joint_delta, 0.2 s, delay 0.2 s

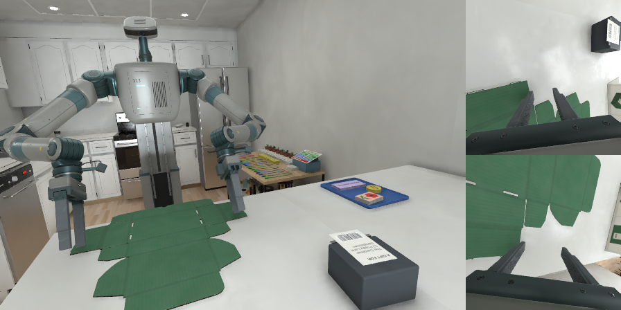R joints 51 38 -62 89 41 -70 -41, 746 -268 989, 47 1 -88, 88 -4 47, 95. L joints 47 32 -61 92 31 -73 -40, 736 201 978, 52 -2 -86, 86 -3 52, 50. Torso joints 929. Base. Camera 1424 -58 1325, -92 33 -22, 35 93 -6

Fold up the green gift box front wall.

R513565598447906430329500 L391531467766306389656500 B500500500
